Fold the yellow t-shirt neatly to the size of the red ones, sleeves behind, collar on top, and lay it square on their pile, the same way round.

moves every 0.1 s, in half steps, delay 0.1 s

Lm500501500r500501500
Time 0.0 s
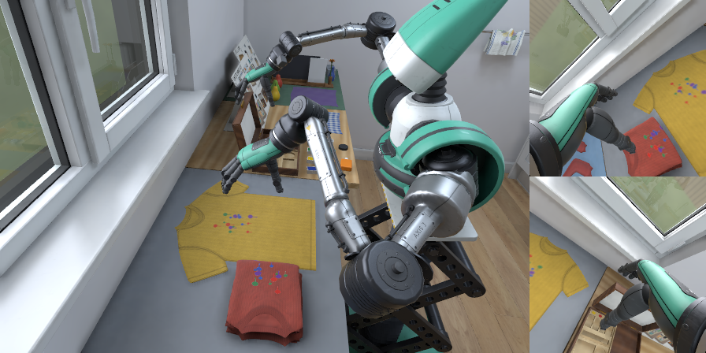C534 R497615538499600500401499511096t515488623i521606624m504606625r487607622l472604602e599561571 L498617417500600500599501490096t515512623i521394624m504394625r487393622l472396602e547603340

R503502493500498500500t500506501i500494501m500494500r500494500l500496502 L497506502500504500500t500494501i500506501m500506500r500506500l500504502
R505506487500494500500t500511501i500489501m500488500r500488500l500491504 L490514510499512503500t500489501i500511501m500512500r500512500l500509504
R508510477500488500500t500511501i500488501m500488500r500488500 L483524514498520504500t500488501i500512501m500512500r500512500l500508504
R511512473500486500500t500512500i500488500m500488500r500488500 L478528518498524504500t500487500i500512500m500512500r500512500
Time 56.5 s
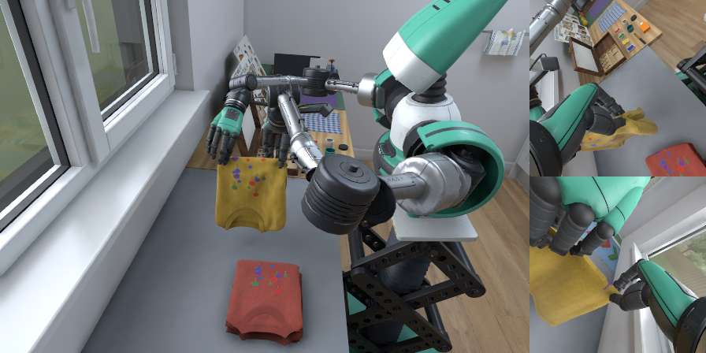C534 R477623458472593474495472404002t515536625i521552626m508552628r487547622l472549609e548601550 L516624455495598483494482402001t514465625i521449626m505449626r487452622l472451610e532578359

hold
hold
hold
hold
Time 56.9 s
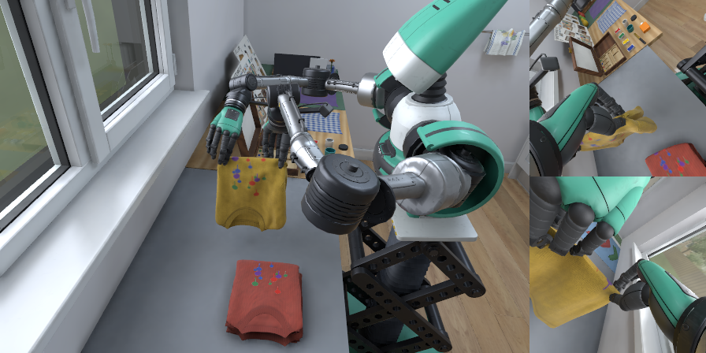C534 R477623458472593474495472404002t515536625i521552626m508552628r487547622l472549609e548601550 L516624455495598483494482402001t514465625i521449626m505449626r487452622l472451610e532578359

hold
hold
hold
hold
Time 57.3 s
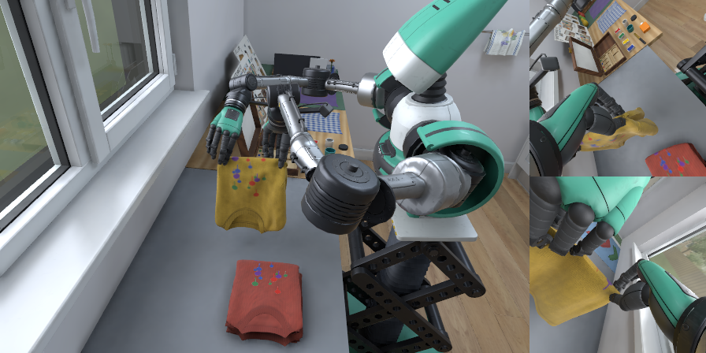C534 R477623458472593474495472404002t515536625i521552626m508552628r487547622l472549609e548601550 L516624455495598483494482402001t514465625i521449626m505449626r487452622l472451610e532578359

hold
hold
hold
hold
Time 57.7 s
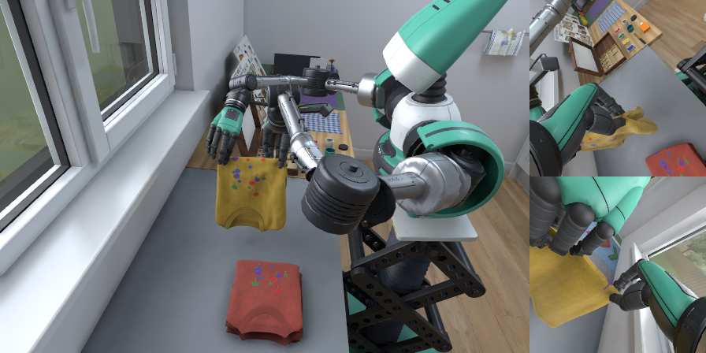C534 R477623458472593474495472404002t515536625i521552626m508552628r487547622l472549609e548601550 L516624455495598483494482402001t514465625i521449626m505449626r487452622l472451610e532578359

hold
hold
hold
hold
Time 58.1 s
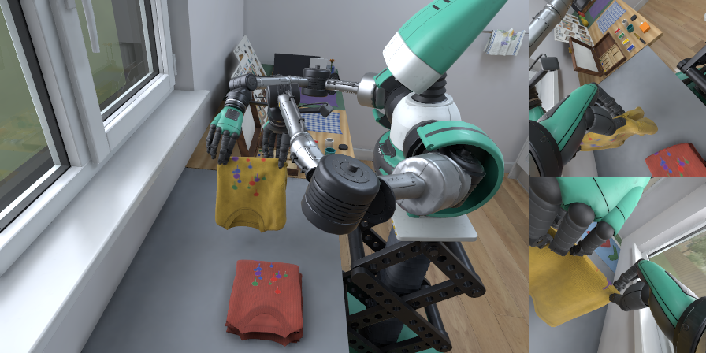C534 R477623458472593474495472404002t515536625i521552626m508552628r487547622l472549609e548601550 L516624455495598483494482402001t514465625i521449626m505449626r487452622l472451610e532578359

hold
hold
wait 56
R506500481 L506498481
R511498463497500499500 L510496462498502501500
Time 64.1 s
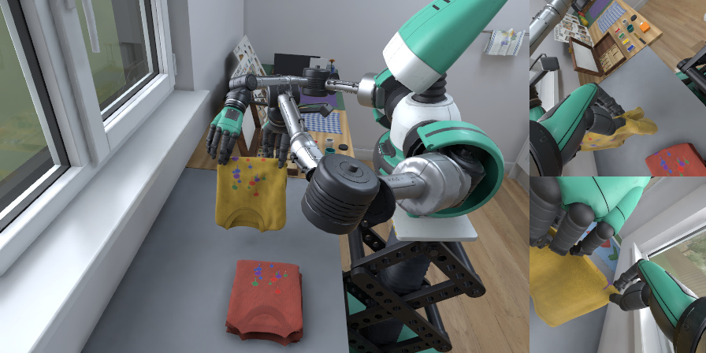C534 R478623457472593474495472404002t515536625i521552626m508552628r487547622l472549609e548601549 L516623455495598482494482402001t514465625i521449626m505449626r487452622l472451610e532578358

R515498448496500501500 L514496446497502499500e528500459
R516498443494502502500e489496484 L516496443497500499500e533498456
R517498440493502500500e486494480 L517498440497500499500
R518496439493500500500 L517496437496500501500
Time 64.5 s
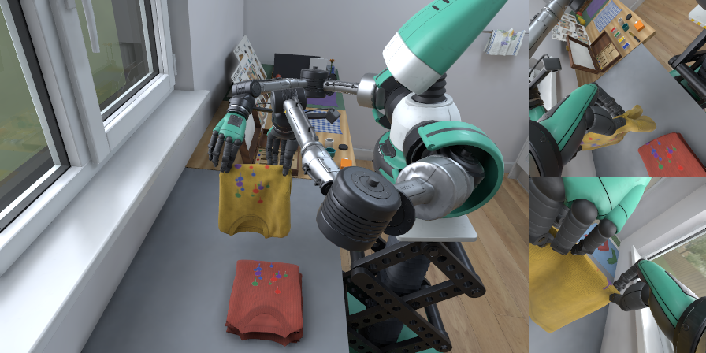C534 R480623445472592471494468405002t515536625i521552626m508553628r487547622l472549609e545600545 L519623443495598481494481402001t514465625i521449626m505449626r487452622l472451610e539579348

R518500434493500500500 L517498433494500499500
R517498430491500501500 L517496430494500499500
R518498427491500501500 L516498425494500499500
R519498426493500500500e480496460 L515500424496500501500
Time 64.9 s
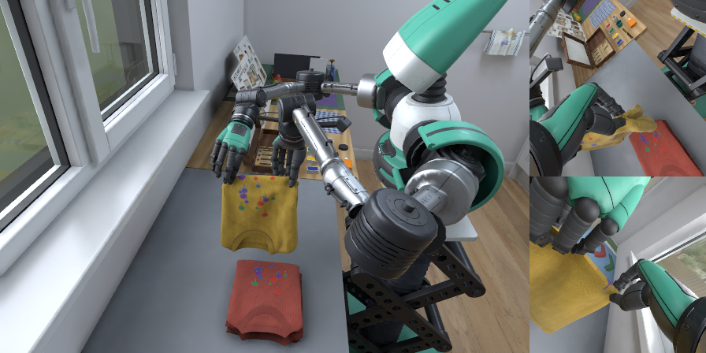C534 R484623431472590466494463407002t515536625i521552626m509553628r487547622l472549609e541601539 L523623428495597478494478403001t514465625i521449626m505449626r487452622l472451610e549582338

R515498424493500500500e480490460 L515500424496500501500
R514498422491502501500e481496455 L513498423494502499500m500512494
R511502422491502501500e481504452 L511498422493502500500
R509498421490500502500e484502448 L507498422493500500500
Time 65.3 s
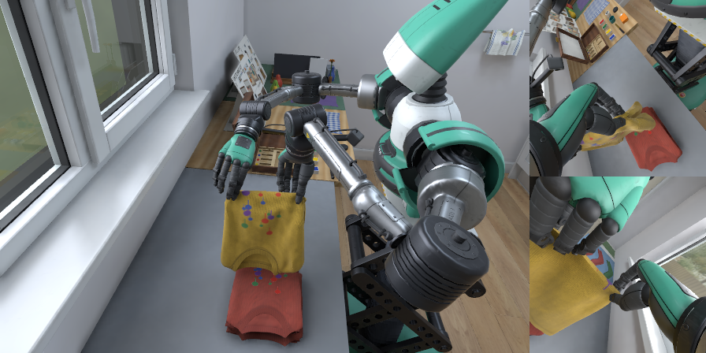C534 R486623415471588462493458409002t515536625i521552626m509553628r487547622l472549609e537600529 L525622412494597475493475404001t514465625i521449626m505448626r487452622l472451610e562585329

R507502422490500500500 L505500419
R505500419490500500500 L504498417494500499500
R502502416491500501500 L501502414
R502500411490500502500 L500502412494500499500
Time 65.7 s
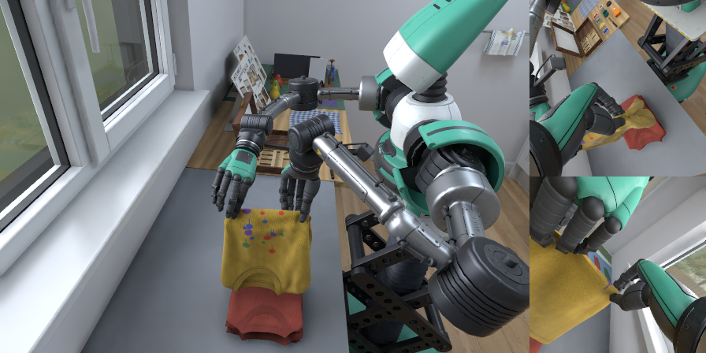C534 R487623398472585456494453412002t515536625i521552626m509553628r487547622l472549609e534601517 L526623395494596472493472404001t514464624i521449626m505448626r487452622l472451610e575589324

R501502410490500502500e492502425 L498502409496500501500
R501504410491500501500e495490423 L499502411494500502500
R500504415491502501500e498484423 L498504413
R499504421491502501500e505494426 L499504421494500499500
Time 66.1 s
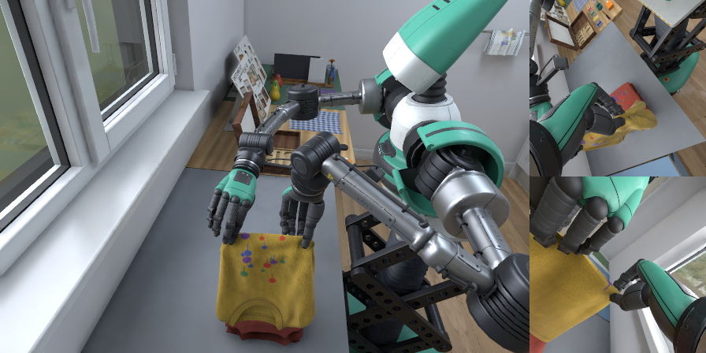C534 R487624379471582451494447415002t515536625i521552626m509553628r487547622l472549609e533600501 L526623377494595469494469405001t514464624i521449626m505448626r487452622l472451610e588592322

R498506431494500502500 L498506431
R499506442494500502500 L498506441496500501500
R499506457494500502500 L498506455496500501500
R499506467494500502500 L499506467e509508499
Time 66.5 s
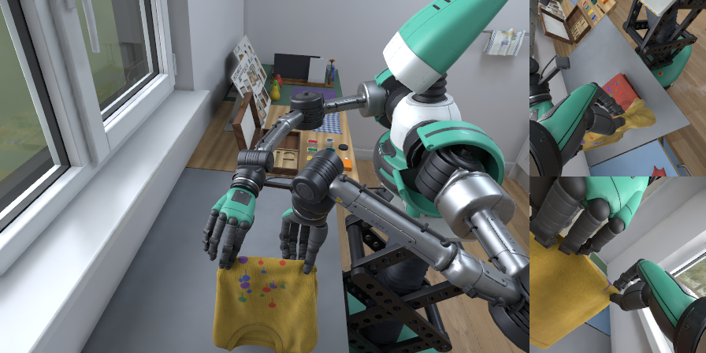C534 R487626366471580447495444418002t515536625i521552626m509553628r487547622l472549609e535603488 L525625363494594467493466406001t514464624i521449626m505448626r487452622l472451610e594593322

R498508477496500501500 L498508477497500499500e504508499
R499510481 L499508481496500501500
R499510484497500499500 L500510486
R500514486497500499500e507504483 L501514487
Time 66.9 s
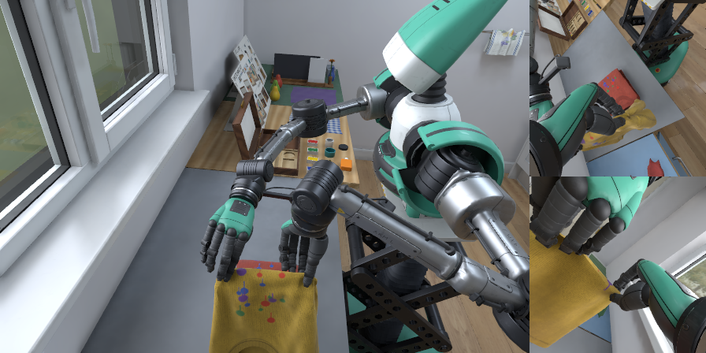C534 R486628362471579446494442419002t515536625i521552626m509553628r487547622l472549609e537605483 L525627360494593465493465407001t514464624i521449626m505448626r487452622l472451610e595594322

R499516488e505502487 L499516488
R500516490498500501500e505502487 L499516488498500501500
R500518490 L500518490
R502516492498500501500 L500516493
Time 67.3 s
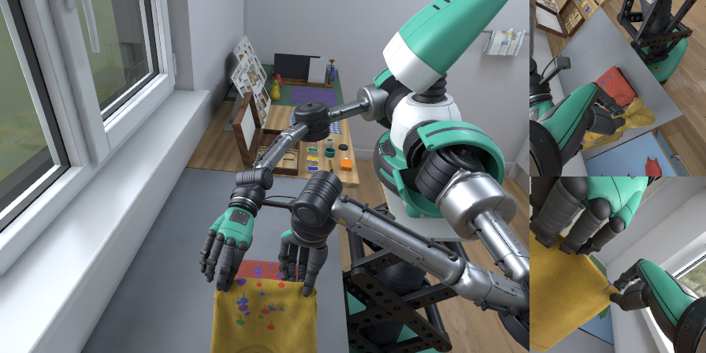C534 R486631360471578445494441419002t515536625i521552626m509553628r487547622l472549609e538606480 L525630357494593464494464407001t514464624i521449626m505448626r487452622l472451610e597594322

R501518494 L501518494497500499500
R499516496 L499516496
R499516496 L501516497
R501516497 L501516497
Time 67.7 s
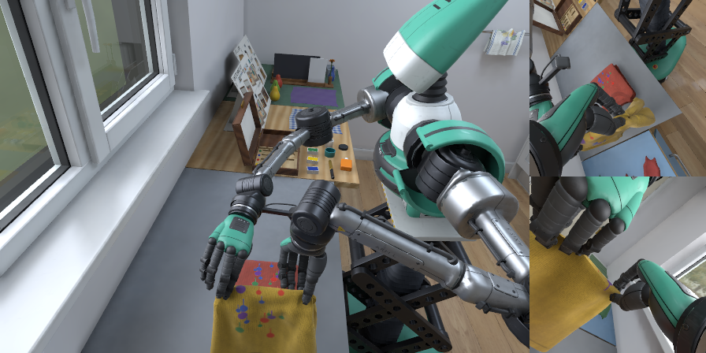C534 R486635359470578445494441420002t515536625i521552626m509553628r487547622l472549609e540609478 L525634356494593463493463407001t514464624i521449626m505448626r487452622l472451610e598594322

R502512499498500501500 L502514499
R500510500 L500510500
R500506500 L500506500
hold
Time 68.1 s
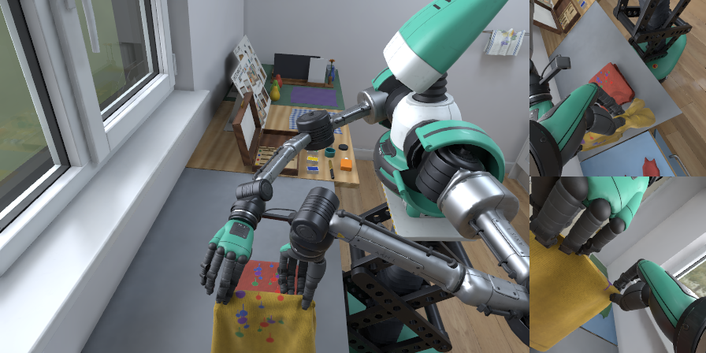C534 R486637358470577444495440420002t515536625i521552626m509553628r487547622l472549609e541611478 L525637356494593463493463407001t514464624i521449626m505449626r487452622l472451610e598595322

hold
R501500502
hold
hold
